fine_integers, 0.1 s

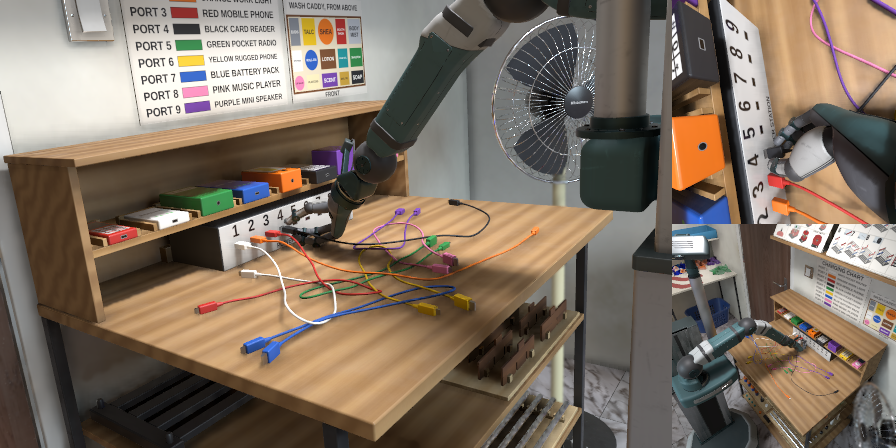R 49 783 825, -38 90 -21, 50 1 -87, 20, tips 15 30 124, 24 65 125, 7 64 125. Base. Camera -779 7 1117, 75 61 -25, 61 -79 -8
4942,78268,82502,-16090,-7590,-631,1974,1542,2972,12392,2404,6466,12534,663,6426,12527,0,0,0

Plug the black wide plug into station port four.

4929,78279,82508,-16085,-7580,-647,1434,1542,3272,12392,2376,6449,12487,664,5928,12527,1,0,-1
